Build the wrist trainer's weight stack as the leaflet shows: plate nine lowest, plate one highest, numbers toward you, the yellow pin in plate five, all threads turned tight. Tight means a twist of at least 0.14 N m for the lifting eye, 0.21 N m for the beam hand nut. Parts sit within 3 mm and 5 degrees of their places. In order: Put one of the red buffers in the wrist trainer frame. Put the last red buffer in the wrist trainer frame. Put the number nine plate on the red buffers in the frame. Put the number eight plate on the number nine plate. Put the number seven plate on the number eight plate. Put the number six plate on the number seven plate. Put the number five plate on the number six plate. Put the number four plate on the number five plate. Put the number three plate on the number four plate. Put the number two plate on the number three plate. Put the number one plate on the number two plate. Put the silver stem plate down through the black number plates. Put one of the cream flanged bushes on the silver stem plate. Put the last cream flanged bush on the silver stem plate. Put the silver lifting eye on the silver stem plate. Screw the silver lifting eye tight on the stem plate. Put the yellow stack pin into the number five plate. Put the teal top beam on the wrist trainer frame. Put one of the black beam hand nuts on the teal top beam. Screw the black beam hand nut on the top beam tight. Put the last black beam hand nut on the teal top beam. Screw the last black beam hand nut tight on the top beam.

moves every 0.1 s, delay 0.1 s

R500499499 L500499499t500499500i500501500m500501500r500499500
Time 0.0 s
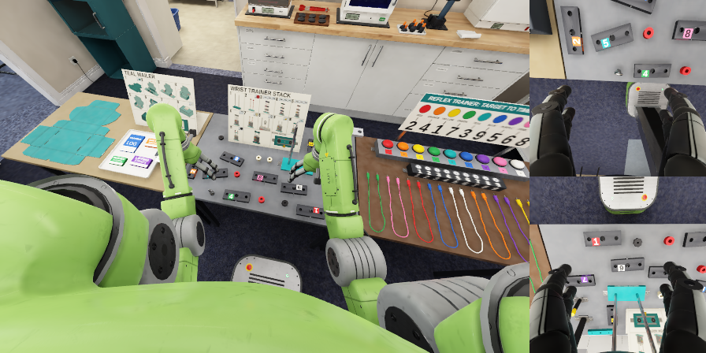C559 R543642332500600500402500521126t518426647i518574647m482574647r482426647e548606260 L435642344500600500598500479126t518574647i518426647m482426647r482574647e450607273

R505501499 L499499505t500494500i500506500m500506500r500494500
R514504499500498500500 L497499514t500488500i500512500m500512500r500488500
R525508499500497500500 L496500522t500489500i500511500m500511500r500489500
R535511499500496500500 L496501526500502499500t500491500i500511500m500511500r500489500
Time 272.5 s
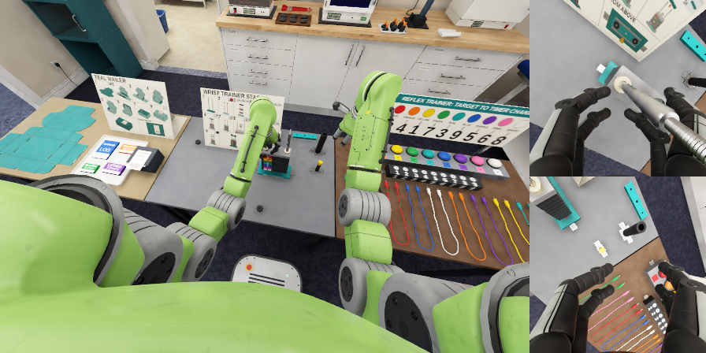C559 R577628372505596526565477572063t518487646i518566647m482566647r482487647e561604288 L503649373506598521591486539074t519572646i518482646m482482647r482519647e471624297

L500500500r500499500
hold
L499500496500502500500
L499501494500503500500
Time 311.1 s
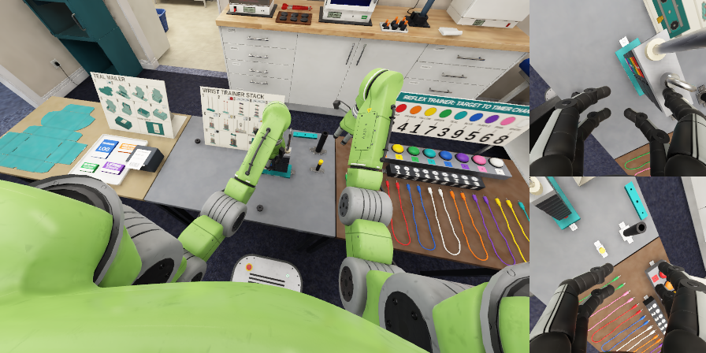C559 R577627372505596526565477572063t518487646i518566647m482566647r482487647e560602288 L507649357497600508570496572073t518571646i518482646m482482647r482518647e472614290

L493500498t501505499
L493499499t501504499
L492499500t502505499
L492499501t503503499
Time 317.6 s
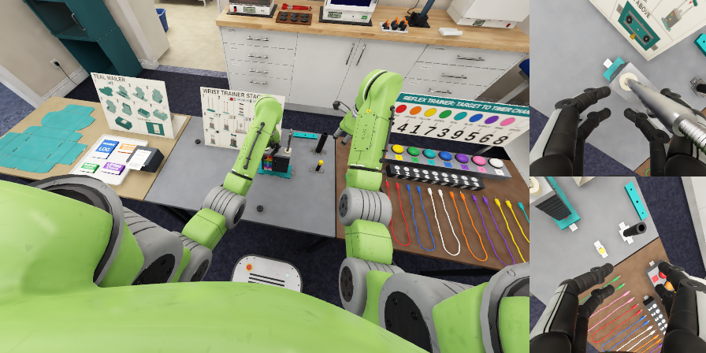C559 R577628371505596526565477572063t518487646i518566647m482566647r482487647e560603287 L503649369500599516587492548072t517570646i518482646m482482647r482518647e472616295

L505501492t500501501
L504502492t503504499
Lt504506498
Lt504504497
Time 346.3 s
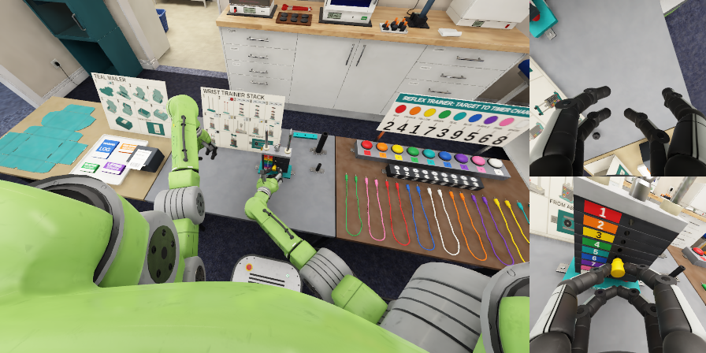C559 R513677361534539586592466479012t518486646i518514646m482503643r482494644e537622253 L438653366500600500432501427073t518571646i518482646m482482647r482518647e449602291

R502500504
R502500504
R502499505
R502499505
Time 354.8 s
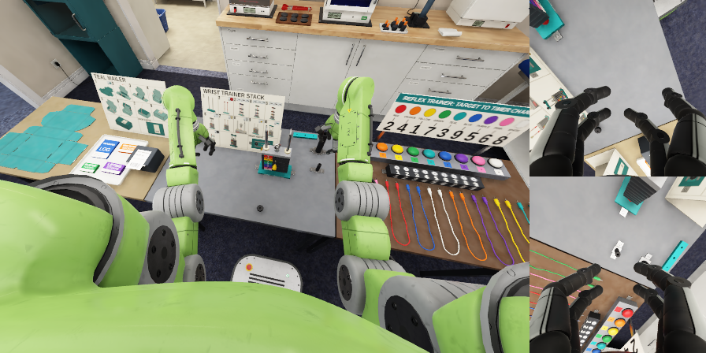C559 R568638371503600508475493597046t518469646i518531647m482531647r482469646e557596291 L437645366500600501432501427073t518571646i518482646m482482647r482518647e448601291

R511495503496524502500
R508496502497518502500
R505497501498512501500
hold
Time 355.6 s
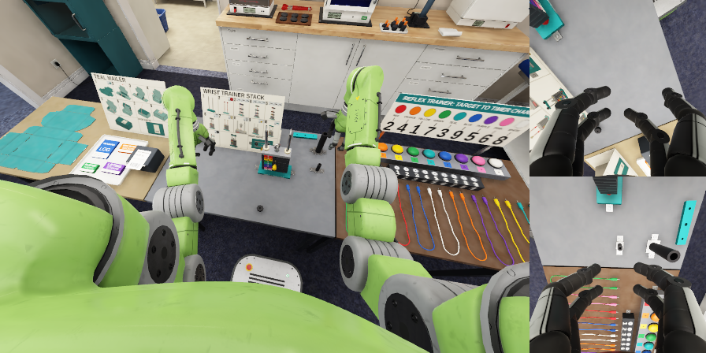C559 R573637372500600500515500599046t518469646i518531647m482531647r482469646e560591298 L437646366500600500432501427073t518571646i518482646m482482647r482518647e448601291

B500502500
B499511500
B496526500
B494538501
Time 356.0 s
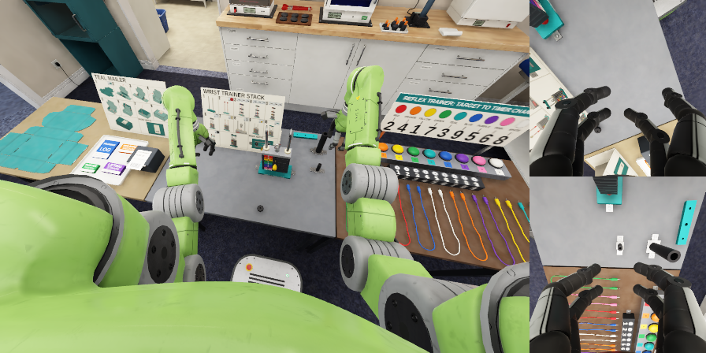C559 R573637372500600500515500599046t518469646i518531647m482531647r482469646e559591298 L437645366500600500432500427073t518571646i518482646m482482647r482518647e447601291

B494542501
R492497499 B495535501
B497522500
B502507500
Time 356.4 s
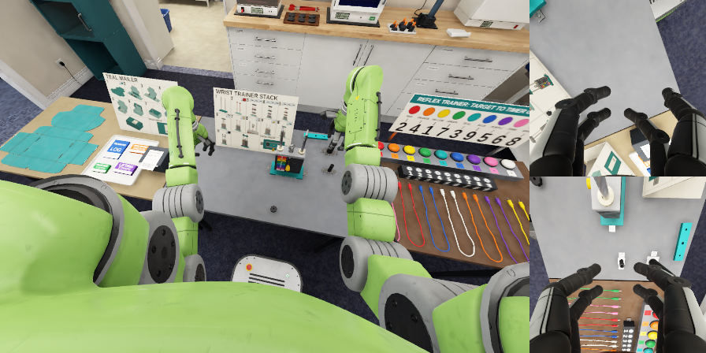C559 R574636372501600500515500599046t518469646i518531647m482531647r482469646e562591298 L438646366501600500432501427073t518571646i518482646m482482647r482518647e450601291

B509500500
B518499500
B527501500
B536502500
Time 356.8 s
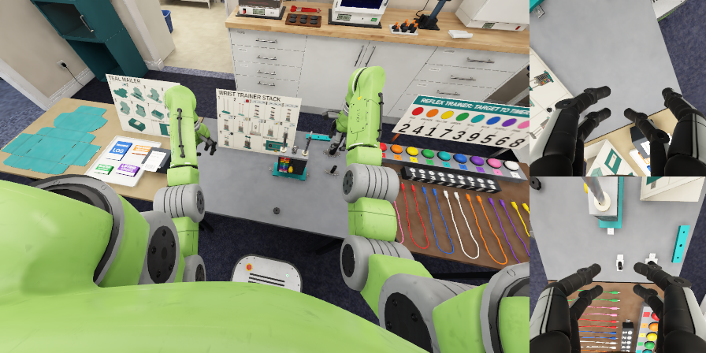C559 R574637373500600500515500599046t518469646i518531647m482531647r482469646e560591300 L438645367500600501432501427073t518571646i518482646m482482647r482518647e447601293

B543504500
B548505500
B551505500
B553504500
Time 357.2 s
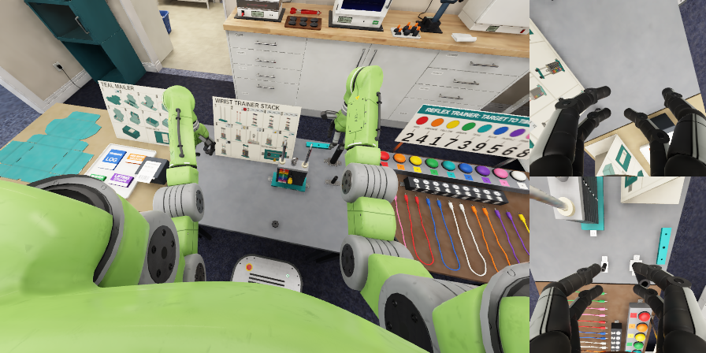C559 R574637373501600500515500599046t518469646i518531647m482531647r482469646e561591299 L438646367501600500432501427073t518571646i518482646m482482647r482518647e449601292

B554503500
B552503500
B549503500
B545504500
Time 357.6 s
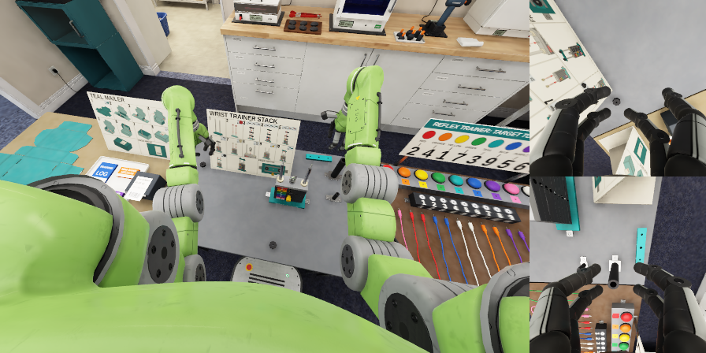C559 R573637372500600500515500599046t518469646i518531647m482531647r482469646e560591300 L437646366500600500432500427073t518571646i518482646m482482647r482518647e448601293

B539503500
B531503500
B522502500
B513501499
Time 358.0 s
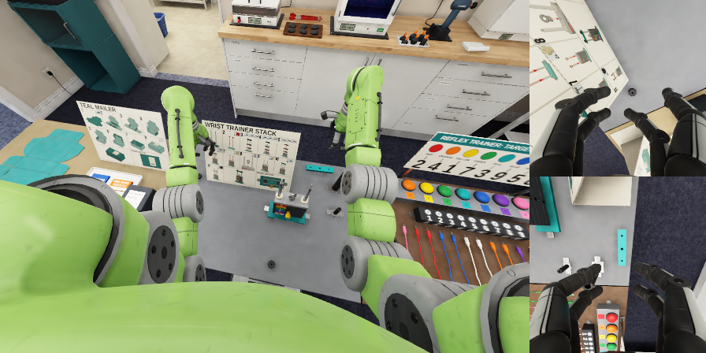C560 R573637372500600500515500599046t518469646i518531647m482531647r482469646e560591297 L437646365500600500432500427073t518571646i518482646m482482647r482518647e448601290

hold
hold
hold
hold
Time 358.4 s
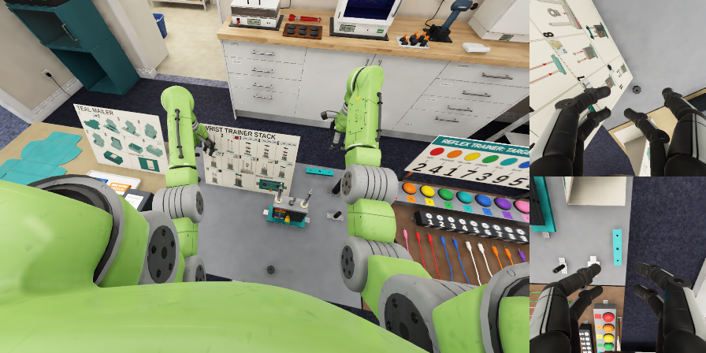C559 R573636372500600500515500599046t518469646i518531647m482531647r482469646e560591297 L437645365500600500432501427073t518571646i518482646m482482647r482518647e448601290

hold
hold
hold
hold
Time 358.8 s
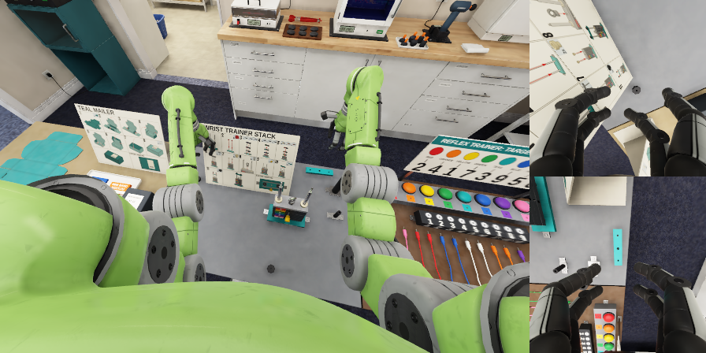C559 R573637373500600500515500599046t518469646i518531647m482531647r482469646e560591298 L437646366500600500432500427073t518571646i518482646m482482647r482518647e448601291

hold
R500508498
R500519499
R500531499
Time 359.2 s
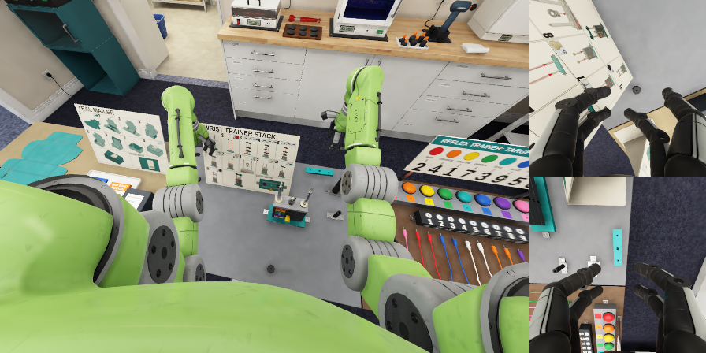C559 R573639373500600500515500599046t518469646i518531647m482531647r482469646e560594298 L437645366500600501432501427073t518571646i518482646m482482647r482518647e448601292

R500539499
R500549498
R500556498
R500559498
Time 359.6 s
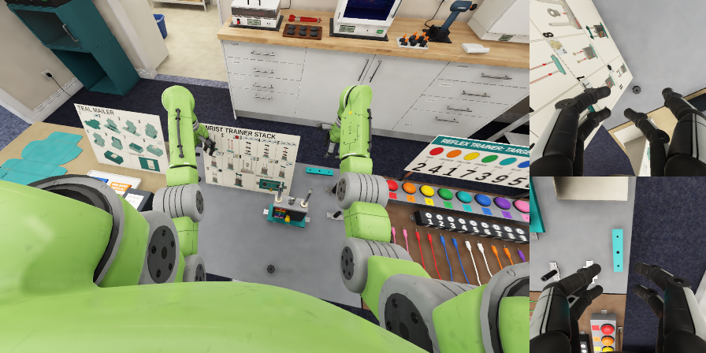C559 R573654372500600499515501599046t518469646i518531647m482531647r482469646e560601297 L437646366500600500432501427073t518571646i518482646m482482647r482518647e448601291

R500557499
R500550499
R500541499
R500530499
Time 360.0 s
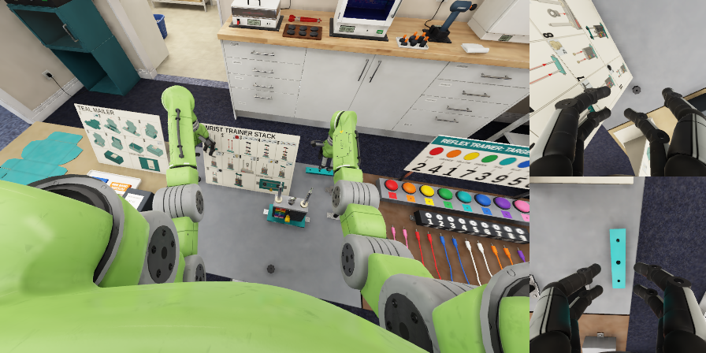C559 R573677372500600499515501599046t518469646i518531647m482531647r482469646e560610297 L437646366500600500432501427073t518571646i518482646m482482647r482518647e448601291

R500520499
R500510499
hold
hold
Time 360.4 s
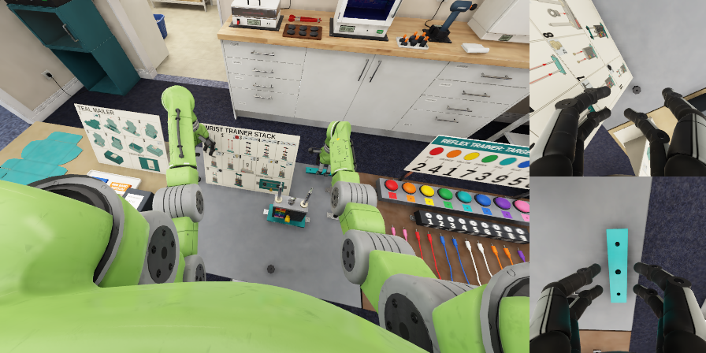C559 R573687372500600499515501599046t518469646i518531647m482531647r482469646e560612297 L437646366500600500432501427073t518571646i518482646m482482647r482518647e448601291

hold
R500505499501500501500
R500511499
R501513498
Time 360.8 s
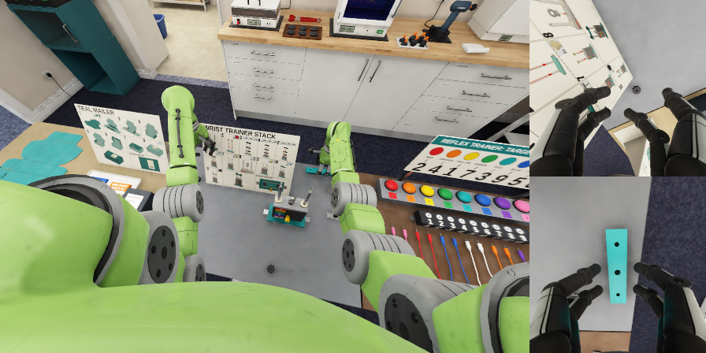C559 R573688373500600500515500599046t518469646i518531647m482531647r482469646e560612297 L437646366500600500432501427073t518571646i518482646m482482647r482518647e448601291

R501511499
R500509498
R500505499
R500503498
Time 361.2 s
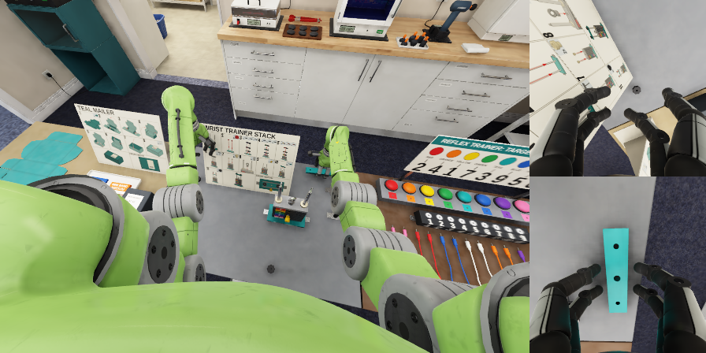C559 R573693373500600500515500599046t518469646i518531647m482531647r482469646e561612298 L437646366500600500432501427073t518571646i518482646m482482647r482518647e448601291

R500500499
hold
hold
Rt500504500i500495500m500495500r500505500
R500499498
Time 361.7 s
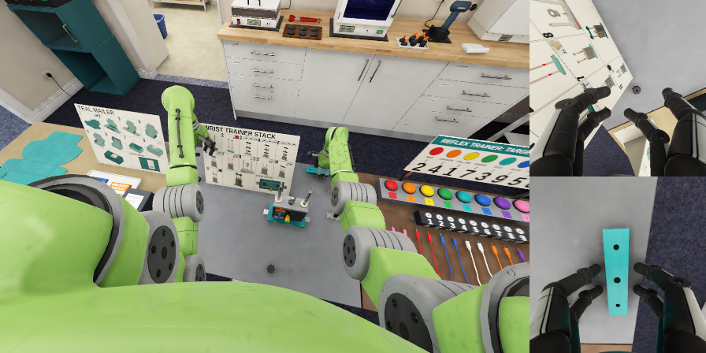C559 R573693373500600500515500599046t518469646i518531647m482531647r482469646e561612298 L437646366500600500432501427073t518571646i518482646m482482647r482518647e448601291

Rt500504500i500495500m500495500
Rt500504500i500495500m500495500r500505500
Rt500504500i500495500m500495500r500504500
R500500499t500504500i500495500m500495500r500504500
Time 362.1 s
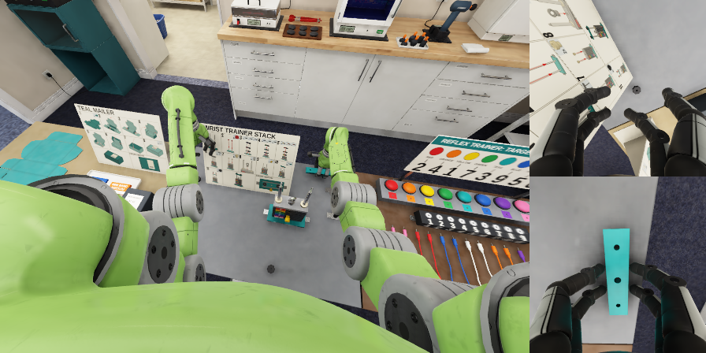C559 R573693372500600500515500599033t518475646i518524647m482525647r482475646e560612298 L437646366500600500432501427073t518571646i518482646m482482647r482518647e448601291

Rt500504500i500495500m500495500r500504500
Rt500499500i500500499m500495500r500499500
Rt500505498i500491497m500491497r500509497
Rt500517494i500474490m500475490r500525490
Rt500528488i500462480m500463480r500539480
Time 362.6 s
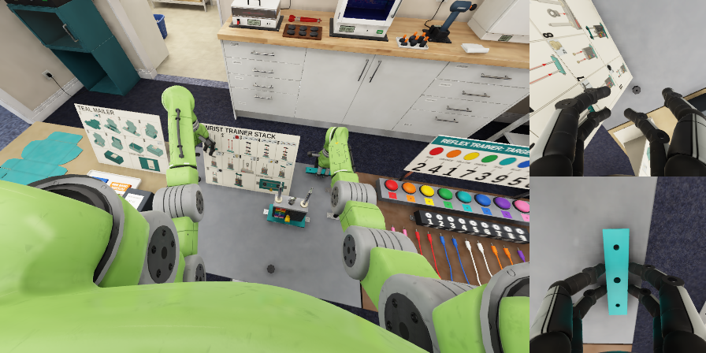C559 R573693373500600500515500599028t518477646i518521646m482521646r482477646e561612298 L437646366500600500432501427073t518571646i518482646m482482647r482518647e448601291

Rt500529486i500460477m500460477r500541477
Rr500540478
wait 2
R500492498
R500484498
R501473499
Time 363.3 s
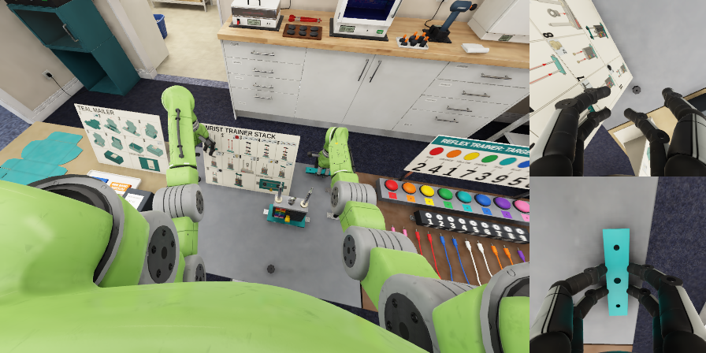C559 R573693372500600500515500599025t518479645i518520646m482520646r482479646e560613298 L437646366500600500432501427073t518571646i518482646m482482647r482518647e448601291

R501466499
R502460500500499500500
R504456500500498500500
R510452500499495499500
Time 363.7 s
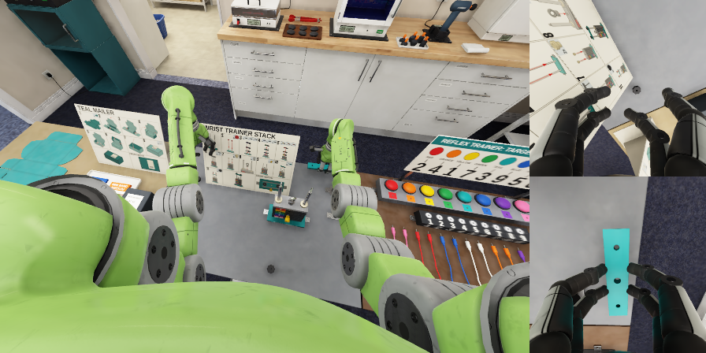C559 R573680372500600501515499599025t518479645i518520646m482520646r482479646e560612296 L437645366500600500432501427073t518571646i518482646m482482647r482518647e448601291

R514450500498492498500
R516454500498491498500
R515461500498492499500
R512470499498494499500
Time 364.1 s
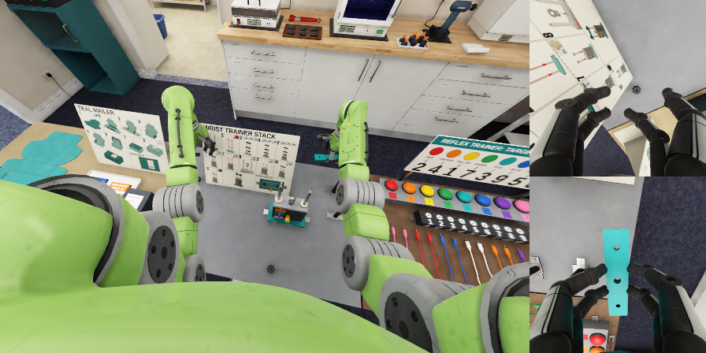C559 R578662373501600500505500600025t518479645i518520646m482520646r482479646e562605297 L437646366500600500432501427073t518571646i518482646m482482647r482518647e448601291

R508479500498496499500
R503489499
R501495499
hold
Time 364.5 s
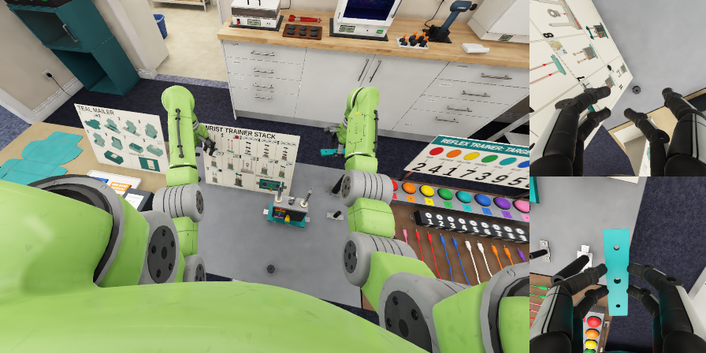C559 R582653373502600498499502600025t518479645i518520646m482520646r482479646e564600299 L437645366500600500432501427073t518571646i518482646m482482647r482518647e448601291

hold
B498502498
B492507492
B483514482
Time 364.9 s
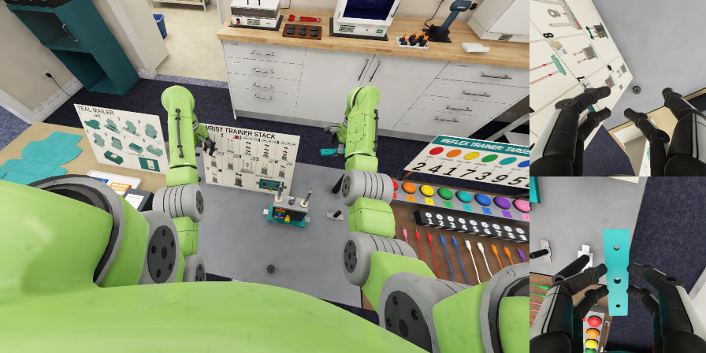C559 R581653373502600498499502600025t518479645i518520646m482520646r482479646e563600299 L437646366500600500432500427073t518571646i518482646m482482647r482518647e448601291

B475522472
B467529464
B460536457
B454541451
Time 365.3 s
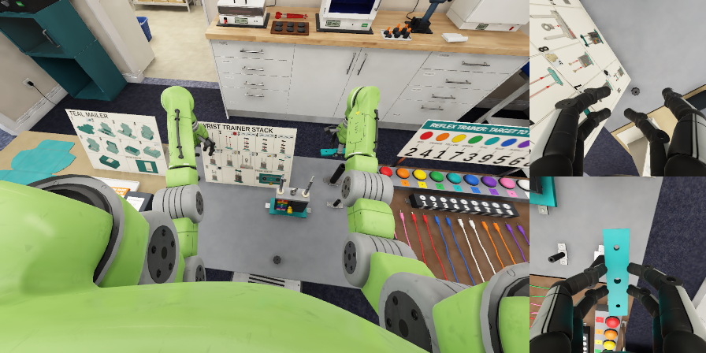C560 R581653372502600498499502600025t518479645i518520646m482520646r482479646e563600301 L437645365500600500432500427073t518571646i518482646m482482647r482518647e448601291

B451545447
B449547444
B449548443
B450546445
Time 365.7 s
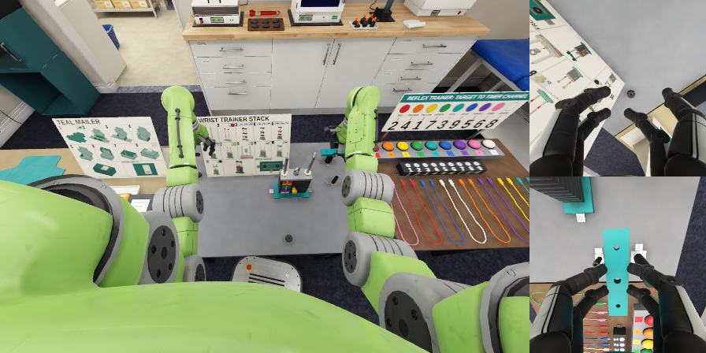C559 R582653373502600498499502600025t518479645i518520646m482520646r482479646e565600303 L437645366500600500432501427073t518571646i518482646m482482647r482518647e449601293

B452543448
B456540452
B461535457
B468529465
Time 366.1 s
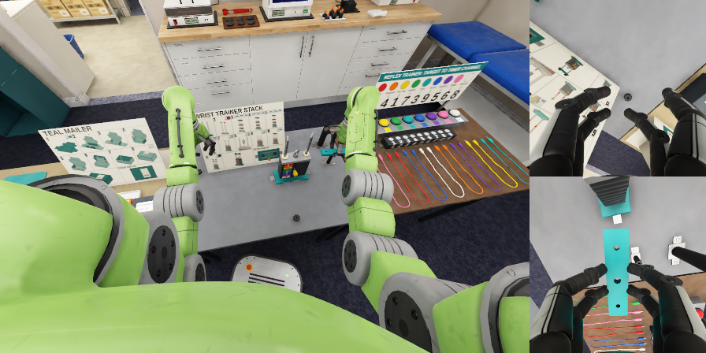C559 R582652373503600498499502600025t518479645i518520646m482520646r482479646e565600303 L438645367500600501432501427073t518571646i518482646m482482647r482518647e450601293

B476521474
B485513483
B493505493
hold
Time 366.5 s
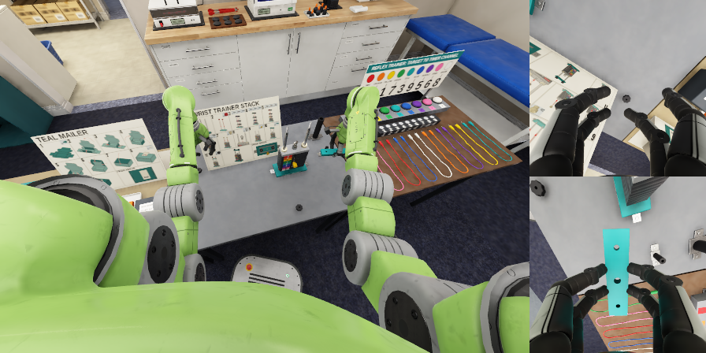C559 R582652374503600498499502600025t518479645i518520646m482520646r482479646e565600301 L438646367501600500432501427073t518571646i518482646m482482647r482518647e450601293

hold
hold
hold
hold
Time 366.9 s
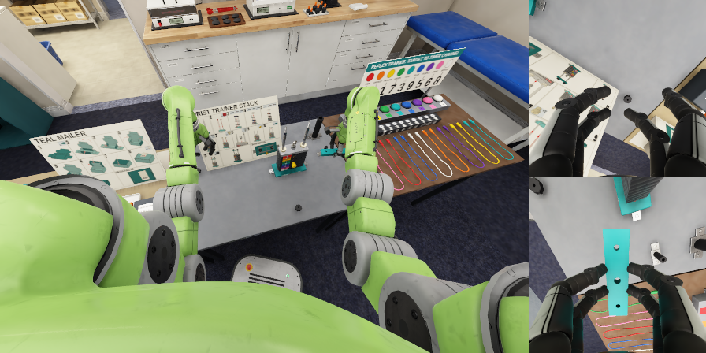C559 R581653373502600498499502600025t518479645i518520646m482520646r482479646e563599299 L437646366500600500432500427073t518571646i518482646m482482647r482518647e447601291

R493490495500499500500
R487483493500498500500
R478474489499496500500
R471467485499495500500
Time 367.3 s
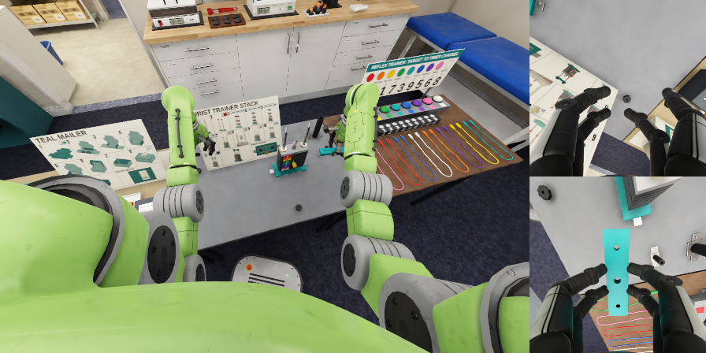C559 R578648371503600498497502600025t518479645i518520646m482520646r482479646e562599298 L437646366500600500432501427073t518571646i518482646m482482647r482518647e448601291

R464458483499493500500
R459454481499493501500
R458455484499493501500
R460459489500494501500
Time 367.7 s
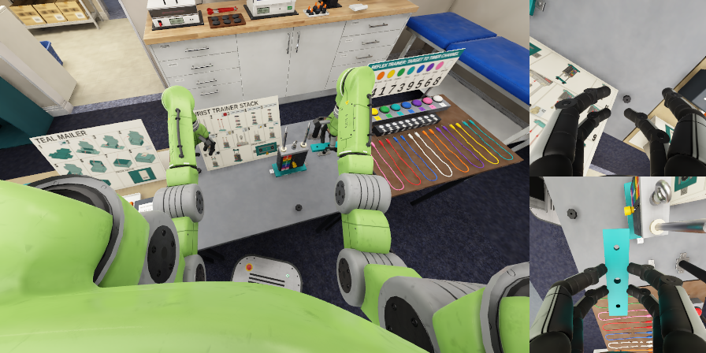C559 R563632365502600498488502599025t518479645i518520646m482520646r482479646e556593293 L437646366500600500432501427073t518571646i518482646m482482647r482518647e448601291

R459463500502494501500
R457465509504494501500e482474505 Le500501502
R460469515504495501500e483474511 Le500502502
R466473516502496501500
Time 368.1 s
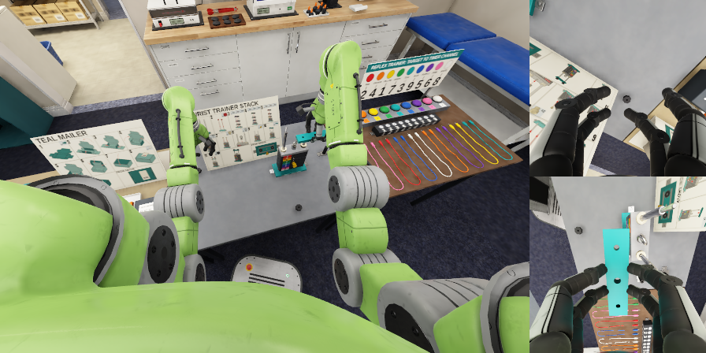C559 R546618367502600503480498598025t518479645i518520646m482520646r482479646e548584292 L437646366500600500432501427073t518571646i518482646m482482647r482518647e448602291

R474483514499497501500
R482491511498498501500
R491503506498499501500
R497509502
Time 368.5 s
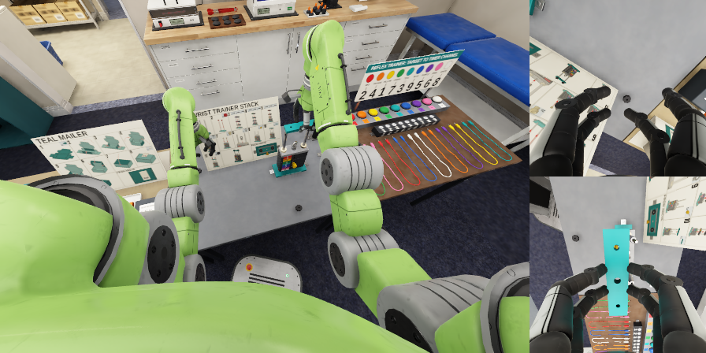C559 R536612373501600501476499597025t518479645i518520646m482520646r482479646e544575299 L438647366500600500432501427073t518571646i518482646m482482647r482518647e448602291

R501508499
hold
hold
hold
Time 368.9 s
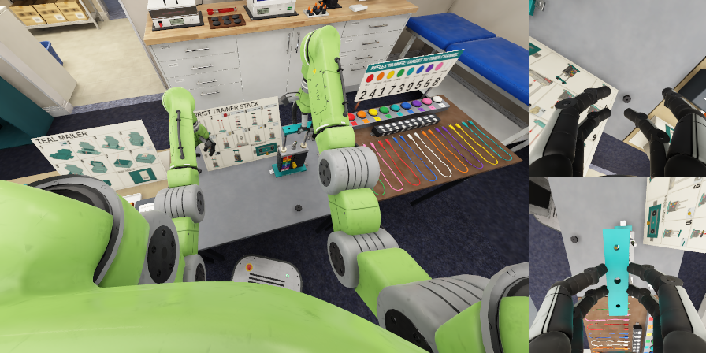C559 R535615373500600500476500597025t518479645i518520646m482520646r482479646e543577300 L437647366500600500432501427073t518571646i518482646m482482647r482518647e448602291

hold
hold
L501499499
R502499498
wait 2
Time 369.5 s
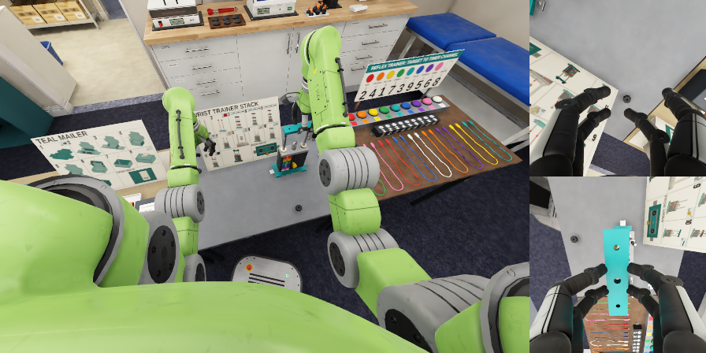C559 R536615373500600501476500597025t518479645i518520646m482520646r482479646e543578300 L437647366500600500432501427073t518571646i518482646m482482647r482518647e448602291

hold
R498499505
R496500512499499501500
R496501514
R497502512
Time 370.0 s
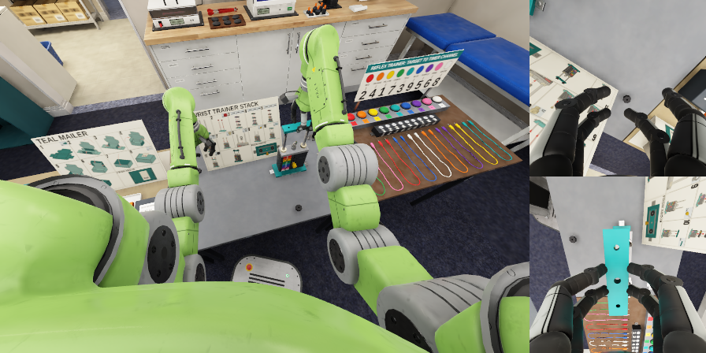C559 R535616376500600500475500597025t518479645i518520646m482520646r482479646e543577303 L437646366500600500432501427073t518571646i518482646m482482647r482518647e448602292

R498501506
R500499501
hold
hold
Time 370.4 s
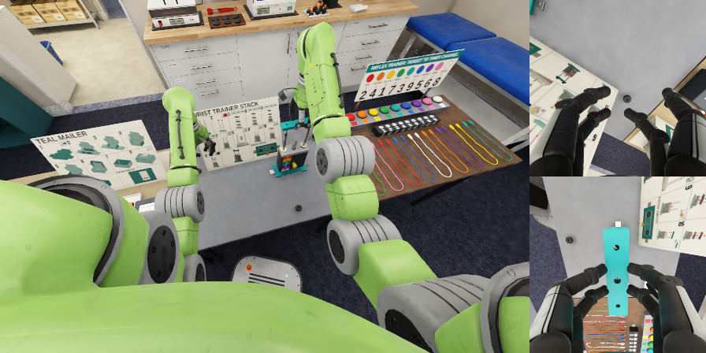C559 R534616379500600499475501597025t518479645i518520646m482520646r482479646e542576306 L437647366500600500432501427073t518571646i518482646m482482647r482518647e448602291

hold
hold
R502500499501501501500
R502501498
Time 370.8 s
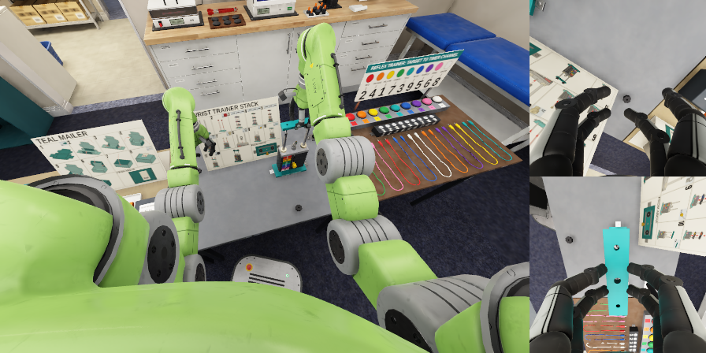C559 R534616380500600500475500597025t518479645i518520646m482520646r482479646e542576306 L437647366500600500432501427073t518571646i518482646m482482647r482518647e448602291

R502502498
R501502498
R500503498i500461479m500460477
R500503498
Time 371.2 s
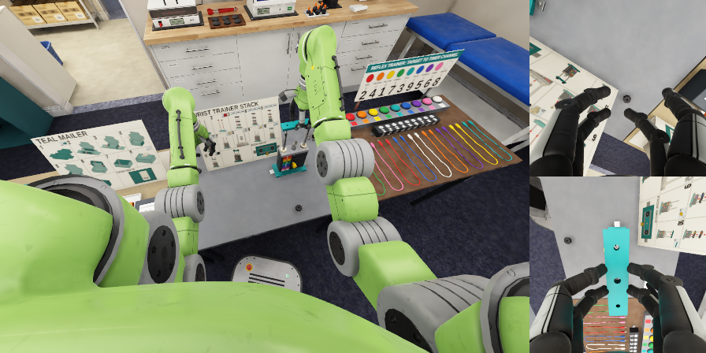C559 R534618380499600501476499597025t518479645i518520646m482520646r482479646e543578306 L437647366500600500432501427073t518571646i518482646m482482647r482518647e448602291

R501504498
hold
R501503498
hold
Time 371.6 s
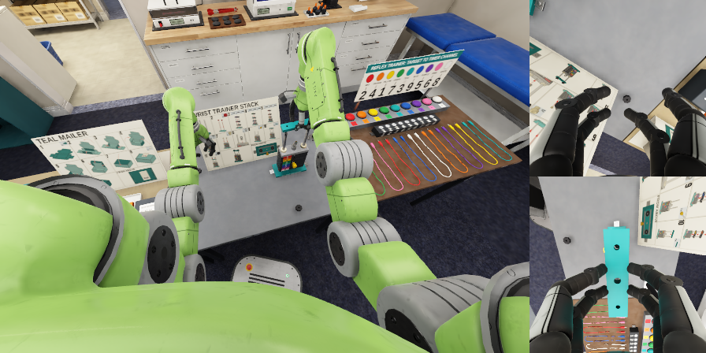C559 R534618380499600501476499597025t518479645i518520646m482520646r482479645e543579306 L438647366501600500432501427073t518571646i518482646m482482647r482518647e448602292

hold
R500508497
R500514497500500500500
R500516497
